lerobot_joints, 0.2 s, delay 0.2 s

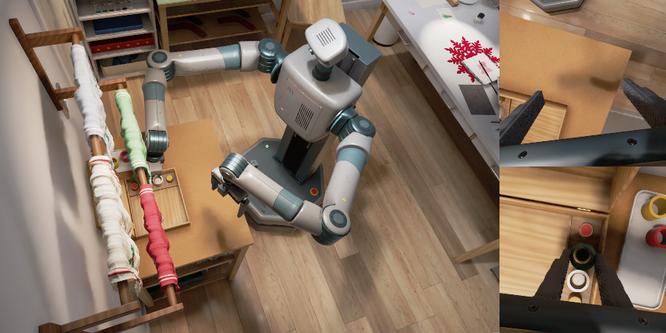R joints 88 35 -89 91 -107 87 -100, 720 -226 78, 24 -10 -97, -40 -91 0, 40. L joints 101 27 -85 102 -79 98 -105, 578 93 211, 0 0 -100, 0 100 0, 128. Torso joints 590. Base. Camera 983 412 1448, -40 -26 -88, -72 68 13
{"right_j1.pos": 87.7, "right_j2.pos": 35.2, "right_j3.pos": -88.6, "right_j4.pos": 91.4, "right_j5.pos": -107.0, "right_j6.pos": 87.3, "right_j7.pos": -99.7, "right_grip.pos": 31, "left_j1.pos": 100.7, "left_j2.pos": 27.3, "left_j3.pos": -84.9, "left_j4.pos": 101.5, "left_j5.pos": -78.8, "left_j6.pos": 97.8, "left_j7.pos": -104.5, "left_grip.pos": 100, "t1.pos": 589.8, "forward.pos": 0.0, "left.pos": 0.0, "turn_left.pos": 0.0}

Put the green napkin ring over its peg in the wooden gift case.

{"right_j1.pos": 86.4, "right_j2.pos": 35.2, "right_j3.pos": -89.2, "right_j4.pos": 91.3, "right_j5.pos": -108.1, "right_j6.pos": 86.0, "right_j7.pos": -99.4, "right_grip.pos": 27, "left_j1.pos": 100.7, "left_j2.pos": 27.3, "left_j3.pos": -84.9, "left_j4.pos": 101.5, "left_j5.pos": -78.8, "left_j6.pos": 97.8, "left_j7.pos": -104.5, "left_grip.pos": 100, "t1.pos": 589.8, "forward.pos": 0.0, "left.pos": 0.0, "turn_left.pos": 0.0}
